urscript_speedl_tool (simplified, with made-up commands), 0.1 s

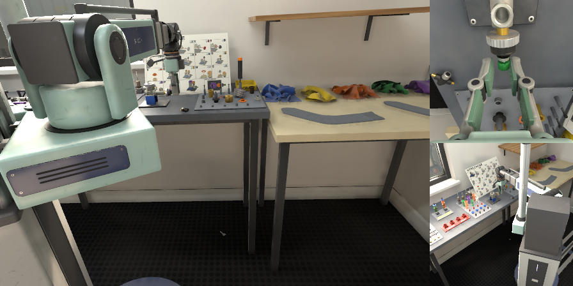R -178 252 1046, 0 100 1, 4 -1 100, 20. Base. Camera 1161, -2 44 90, 100 5 0

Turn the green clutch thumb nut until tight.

speedl(in_tool([-0.002, 0.005, 0.073, 0.00, 0.00, 0.00]), a=5)
rq_move(204)
set_base([0.000, 0.000, 0.00])
